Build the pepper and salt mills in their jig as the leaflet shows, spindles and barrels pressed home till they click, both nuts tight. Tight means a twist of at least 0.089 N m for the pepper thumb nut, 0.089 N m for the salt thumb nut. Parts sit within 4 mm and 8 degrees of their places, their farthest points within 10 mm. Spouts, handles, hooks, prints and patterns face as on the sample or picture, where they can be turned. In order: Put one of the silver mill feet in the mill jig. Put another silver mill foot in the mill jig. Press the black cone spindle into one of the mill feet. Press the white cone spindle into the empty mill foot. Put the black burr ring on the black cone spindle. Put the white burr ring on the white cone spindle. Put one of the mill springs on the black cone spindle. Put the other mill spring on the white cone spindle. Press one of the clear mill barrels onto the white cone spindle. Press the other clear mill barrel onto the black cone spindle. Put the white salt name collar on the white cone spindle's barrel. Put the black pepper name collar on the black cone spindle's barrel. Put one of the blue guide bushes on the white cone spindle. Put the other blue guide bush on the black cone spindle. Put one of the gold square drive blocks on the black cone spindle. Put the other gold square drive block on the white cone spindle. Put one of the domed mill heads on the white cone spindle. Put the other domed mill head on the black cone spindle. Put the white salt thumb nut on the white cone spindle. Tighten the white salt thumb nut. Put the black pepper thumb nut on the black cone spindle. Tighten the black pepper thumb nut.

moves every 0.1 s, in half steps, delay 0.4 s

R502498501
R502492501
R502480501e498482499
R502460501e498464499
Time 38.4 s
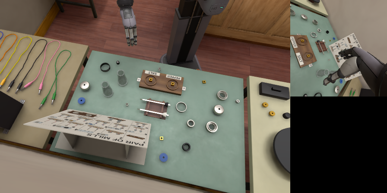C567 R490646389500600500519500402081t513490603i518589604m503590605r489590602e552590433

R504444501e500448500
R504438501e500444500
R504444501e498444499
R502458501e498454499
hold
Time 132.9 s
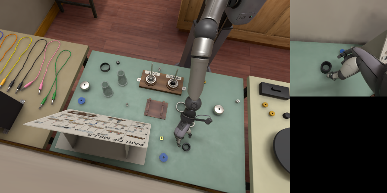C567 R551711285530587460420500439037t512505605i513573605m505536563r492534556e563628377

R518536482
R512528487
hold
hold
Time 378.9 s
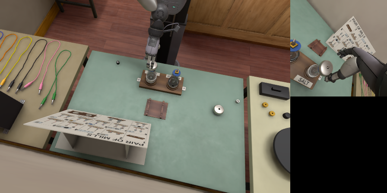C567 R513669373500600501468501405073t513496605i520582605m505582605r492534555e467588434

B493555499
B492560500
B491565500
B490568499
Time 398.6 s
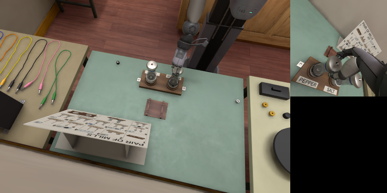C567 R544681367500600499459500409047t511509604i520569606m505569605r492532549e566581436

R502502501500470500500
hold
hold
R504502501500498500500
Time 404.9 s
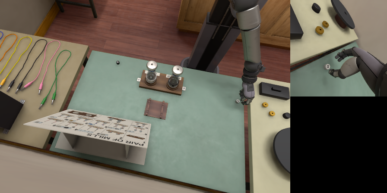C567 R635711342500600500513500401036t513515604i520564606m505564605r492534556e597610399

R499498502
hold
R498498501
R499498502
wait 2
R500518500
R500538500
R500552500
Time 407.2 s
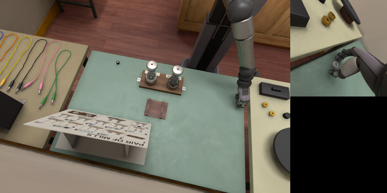C567 R635722342500600500513500401036t513515604i520563606m505564605r492534556e596620396

Rt500503500i500494500m500495500
Rt500504500i500494500m500495500
Rt500504500i500494500m500495500
Rt500504500i500494500m500495500
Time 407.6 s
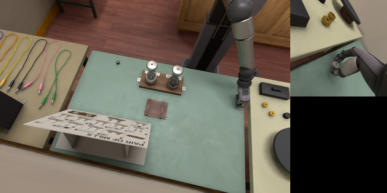C567 R635722342500600500513500401023t513520604i520555606m505557605r492534556e596620396

Rt500499500i500499499m500494500
Rt500503499i499497499m500499499
Rt501509498i499495498m500498498r500500499
Rt501515496i499493498m500497497r500500497
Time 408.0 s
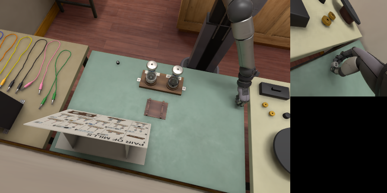C567 R635722342500600500513500401015t513523605i520550606m505552606r492534556e596620396

Rt501511497i499495498m500497498
Ri499494498
Rm499496499r500500498
Rr500500498
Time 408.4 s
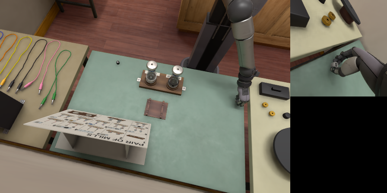C567 R635722342500600500513500401013t513523605i520548606m505550605r492534555e596620396

hold
Rt501510498r500500498
Ri498493498m500495498r500500498
Rr500498499
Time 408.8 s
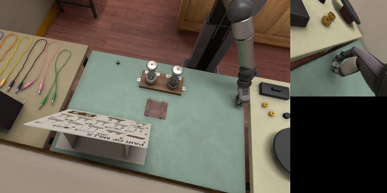C567 R635722342500600500513500401013t513524604i521548606m505551605r492534552e596620396

Rt501511497
Rm500496498
Rr500499501
Rr500499501
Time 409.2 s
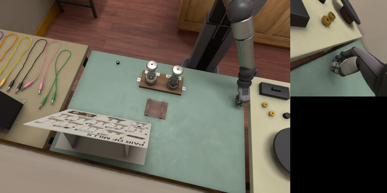C567 R635722342500600500513500401012t513524604i521548606m505550605r492534550e596620396

hold
hold
hold
hold
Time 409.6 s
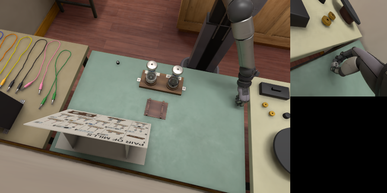C567 R635722342500600500513500401012t512524604i520548606m505550605r492531551e596620396

hold
R499474502
R495450503
R475424507
R450414514e461422532
R423410520500498500500e439416544
R405410525e427416553
R393412528500496500500e426418563
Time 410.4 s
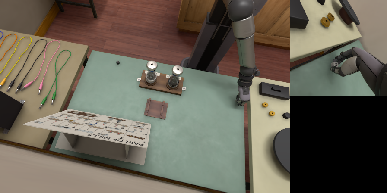C567 R635719342500600500513500401012t512524604i520548606m505550605r492531551e596617396

R386416530502494501500e431422569
R384420532502492501500e439426576
R382424531502492501500e451430577
R380426530500492500500e464434577
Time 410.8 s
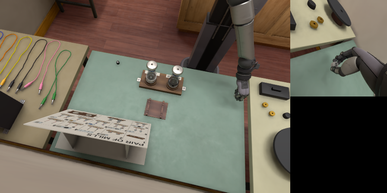C567 R624706344500600500514500401012t512524604i520548606m505550605r492531551e588604402

R380428530500492500500
R378430530500492500500
R376432529502492501500
R374436531502492501500
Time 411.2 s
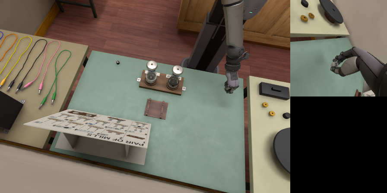C567 R606693349500600500517500402012t512524604i520548606m505550605r492531551e577592414

R374440531502492501500e493472552
R371444532500492500500e485482543
R369450531500492500500
R367456533499492502500
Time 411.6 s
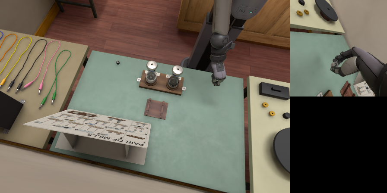C567 R586682353500600500522500402012t512524604i520548606m505550605r492531551e573583426

R367462533
R364472536501494502500
R363480538
R364492540e446532513
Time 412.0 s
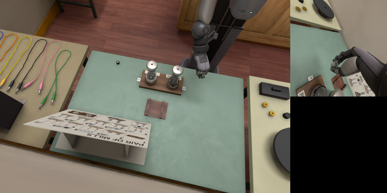C567 R565673358501600500526500404012t512524604i520548606m505550605r492531551e571580434

R364502542e445538510
R372510543500500500500e443544508
R382516544e446546507
R405516536
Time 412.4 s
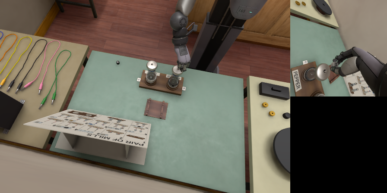C567 R543667363500600500530500405012t512524604i520548606m505550605r492531551e564582438

R431514527
R462508516
hold
hold
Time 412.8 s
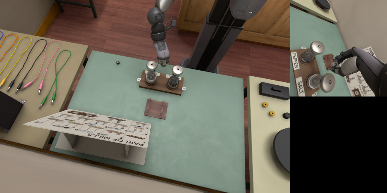C567 R522669370500600500530500405012t512524604i520548606m505550605r492531551e555588439

hold
hold
hold
hold
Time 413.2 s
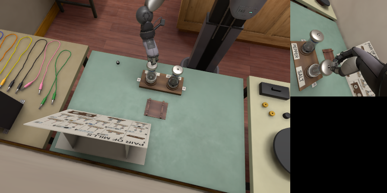C567 R513671373500600500530500405012t512524604i520548606m505550605r492531551e551592440

R504498499
hold
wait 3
R504504499
R506510500
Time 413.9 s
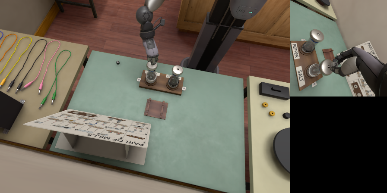C567 R513671373500600500530500405012t512524604i520548606m505550605r492531551e550592440

R506514500
R504514499
R502510499
R502510499
R502510501
R502512501
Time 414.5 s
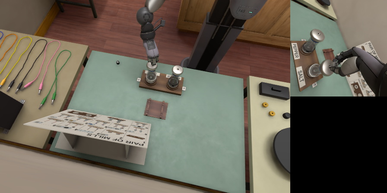C567 R513672373500600500530500405012t512524604i520548606m505550605r492531551e550592440

R502510501
hold
hold
hold
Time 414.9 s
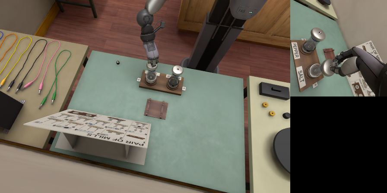C567 R513674373500600500530500405012t512524604i520548606m505550605r492531551e550593439

Rt501509498i499495499m500497499
Rt500503500i500498500m500499500
Rt500499500i500501500m500501500
Rt500498500i500503500m500502500
Rt500497500i500504500m500504500
Rt500496500i500505500m500505500
Rt501493499i500512499m500508500r500501502
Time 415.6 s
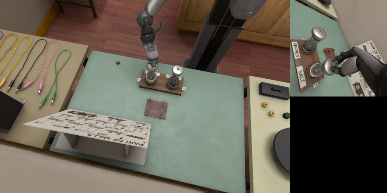C567 R513675373500600500530500405013t512523605i520547606m505550605r492531551e549594439

Rt501496499i499510499m500507500r500502503
Rt501500500r500502503
Rt500502500r500501503
Rr500501502
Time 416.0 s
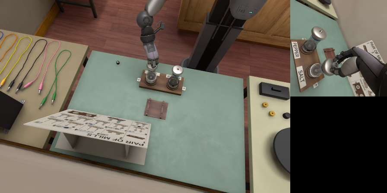C567 R513676373500600500530500405020t512520605i520551606m505554605r492531551e549594439

hold
hold
R504498501
R507500498
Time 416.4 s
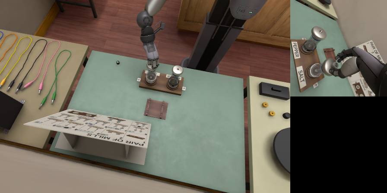C567 R513676373500600500530500405031t513518604i520561605m505561605r492533555e549594439

R510502495
R511504491
R512504489
R514502490
R514500490i500499500
R514498488
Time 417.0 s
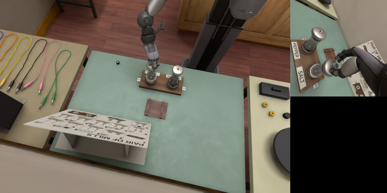C567 R514676373500600500530500405030t513518604i520561605m505561605r492534555e549594439

R512498487t500504500
R511498485
R507498483t500507500
R503498482t500508499
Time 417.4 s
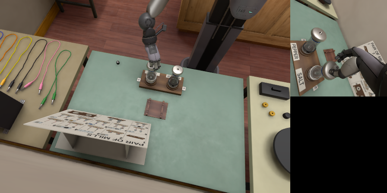C567 R515676371500600500530500405033t512515604i519561605m505561605r492534555e550594438

R497498482t498509499
R493498483t497508499
R488498486t495507499
R484500491t494504499
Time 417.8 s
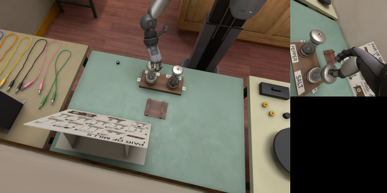C567 R517676369500600500530500405034t515514605i519560605m505561605r492534555e550594437

R482500497t493501499
R482502503t493497500
R483502507t494494501
R488502513t495492501
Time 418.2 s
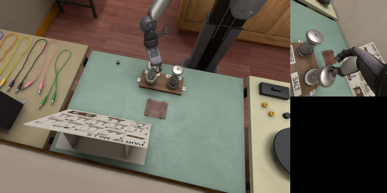C567 R516676367500600500530500405024t516523604i519560605m505561605r492534555e550595435

R490500518t497490502
R494500521t499488502
R500500521t502487502
R507500519t504489501
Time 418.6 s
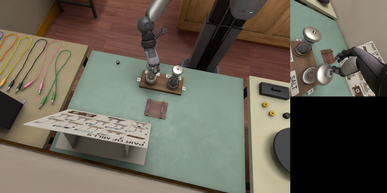C567 R514676366500600500530500405021t510527603i519560605m505561605r492534555e549597434

R512498516t505492501
R517498512t507496500
R519496508t507499500
R518498501t505503500
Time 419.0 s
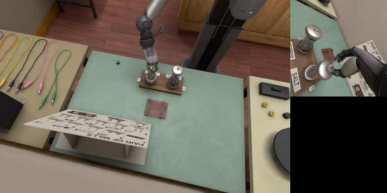C567 R512676369500600500530500405031t507517604i519560605m505561605r492534555e549597436

R516498496t504505500
R515498492t502506500
R510498488t501507500
R507498485t499507500
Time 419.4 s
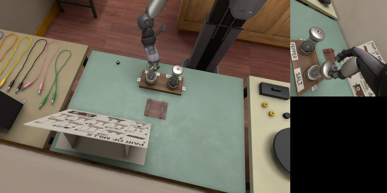C567 R514676370500600500530500405037t513510605i519560605m505561605r492534555e549595438

R503498484t499508499
R499498483t497508499
R495498484t496508499
R490498486t494507499
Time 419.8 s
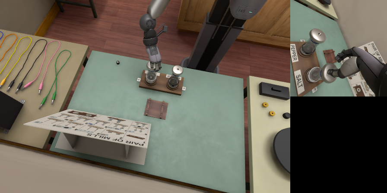C567 R516676370500600500530500405035t516513605i519560605m505561605r492534555e550594438

R483500493t493505499
R482500497t492502499
R482502505t492498500
R484502510t493495501
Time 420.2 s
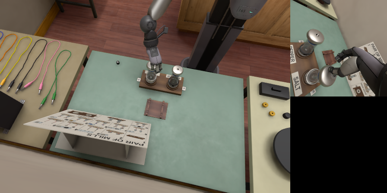C567 R517676367500600500530500405028t518519604i519560605m505561605r492534555e550595436

R487502515t494492501
R492500519t497490501
R498500520t499488502
R504500520t502489502
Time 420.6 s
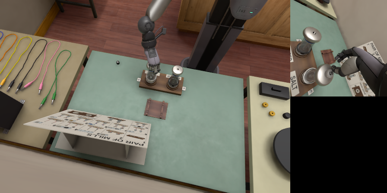C567 R514676366500600500530500405021t512527603i519560605m505561605r492534555e549597435

R509500517t504490502
R514500515t506493501
R518498510t508496501
R519498506t508500500
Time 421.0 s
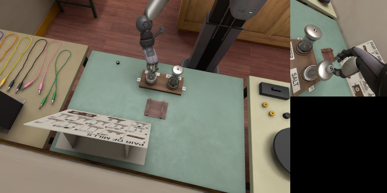C567 R512676368500600500530500405027t506521604i519560605m505561605r492534555e549597436

R519498499t508503500e510492495
R516498495t506505499e509494490
R514498490t503506499e508498488
R510498488t501507499e503502490
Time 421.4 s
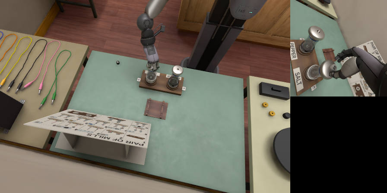C567 R514676370500600500530500405037t509511605i519560605m505561605r492534555e549596438

R505498485t499507500
R501498484t498508500
R496498484t497508500
R491500487t495507499
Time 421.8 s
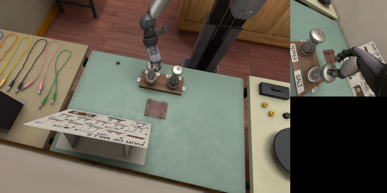C567 R516676370500600500530500405035t517512604i519560605m505561605r492534555e550594437

R486500492t494504499
R484500497t492502499
R482500503t492499500
R483500507t492496500
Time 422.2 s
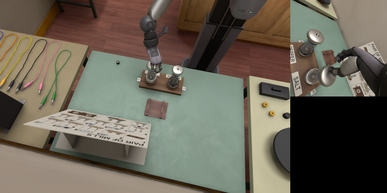C567 R517676367500600500530500405029t518519605i519560605m505561605r492534555e551595435

R486502512t493493501
R489502515t495491501
R494502519t498489502
R500500521t501488502
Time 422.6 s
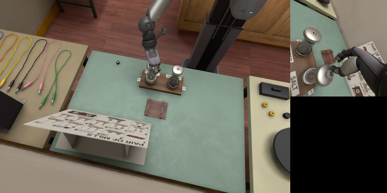C567 R515676366500600500530500405021t513526603i519560605m505561605r492534555e550596434

R506500521t503489502
R512500516t505491501
R517500513t507494501
R519498508t508497501
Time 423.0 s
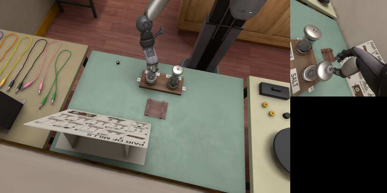C567 R512676368500600500530500405026t507522603i519560605m505561605r492534555e549597435

R520498504t507501500
R518498497t505504500
R515498492t503506500
R512498489t502507500
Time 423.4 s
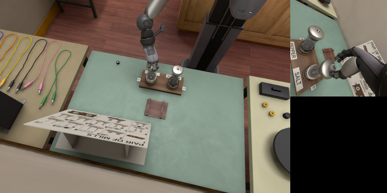C567 R514677370500600500530500405037t509511605i519560605m505561605r492534555e549596437

R508498486t500507499
R503498484t498508499
R498498485t497508499
R494498486t496507499
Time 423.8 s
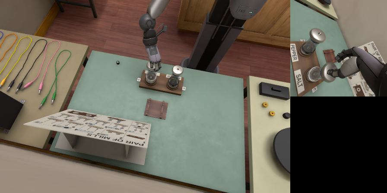C567 R516676370500600500530500405036t516512605i519560605m505561605r492534555e550594437

R489500488t494506499
R483500493t493504499
R482500499t492501499
R482502505t492498500
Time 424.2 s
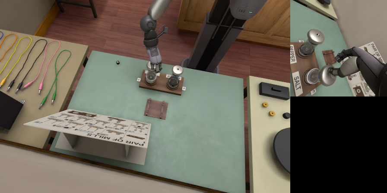C567 R517676368500600500530500405030t518518605i519560605m505561605r492534555e550595436

R484502510t493495501
R490502514t495492501
R493500517t497490502
R498500520t500489502
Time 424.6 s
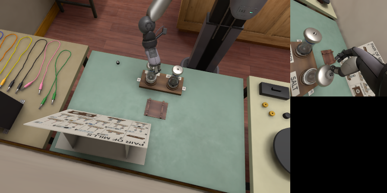C567 R515676366500600500530500405022t514526603i519560605m505561605r492534555e550596435

R502500520t502489502
R509500519t504489501
R514500517t506492501
R517498512t508495501
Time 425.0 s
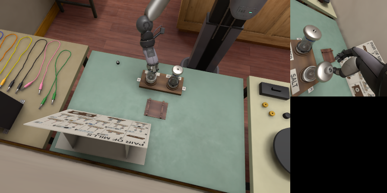C567 R513676367500600500530500405024t507524603i519560605m505561605r492534555e549597435

R519498508t508499501
R518498501t507502500
R516498495t504505500
R513498491t502506499
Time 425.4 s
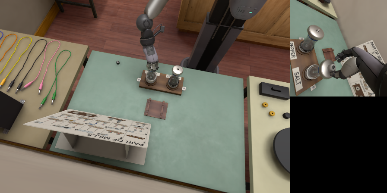C567 R513676370500600500530500405036t508512604i519560605m505561605r492534555e549596437

R510498488t501507499
R507498485t499507499
R503498484t498507499
R496498484t497507499
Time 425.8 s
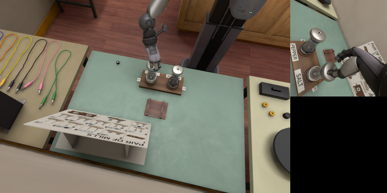C567 R516676370500600500530500405036t515511605i519560605m505561605r492534555e549595438

R492498485t495508499
R488500490t494506500
R483500493t492505500
R482500499t490502500
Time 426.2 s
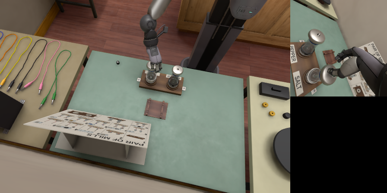C567 R517676368500600500530500405033t518515604i519560605m505561605r492534555e550595437

R484500505t491499500
R486502510t492495500
R489502515t495493501
R493500517t497491501
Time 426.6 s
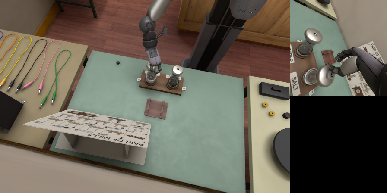C567 R515676366500600500530500405023t516525604i519560605m505561605r492534555e550596435

R499500518t500489501
R504500520t503489501
R509500517t504490501
R514500517t506493501
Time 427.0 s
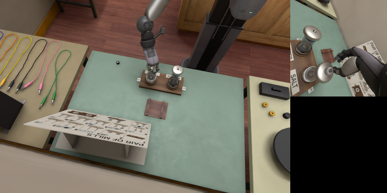C567 R513676367500600500530500405022t507526603i519560605m505561605r492534555e549597435

R518498510t508496501
R519498506t509499501
R518498501t508502501
R515498500t506505500
